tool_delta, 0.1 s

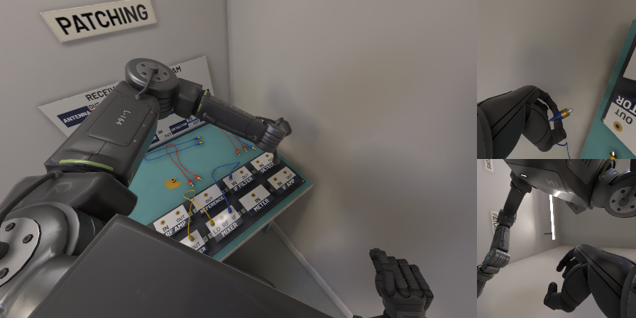R 259 365 63, -4 -8 100, -41 -91 -9, 12, tips 14 22 90, 14 57 91, 5 36 63, -8 34 55, -18 33 50. L 138 467 463, -19 79 58, -88 12 -46, 0, tips 15 -30 89, 17 -48 91, 5 -38 53, -8 -36 47, -18 -35 43. Base. Head 22 53. Camera 1451, 0 80 60, 100 0 0

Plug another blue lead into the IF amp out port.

R499499500t500499500i500500500m500500500r500500499l500500499 L561500478510479530499t502488494i501513491m500500500r500500500l500500500 B500500500 E500500
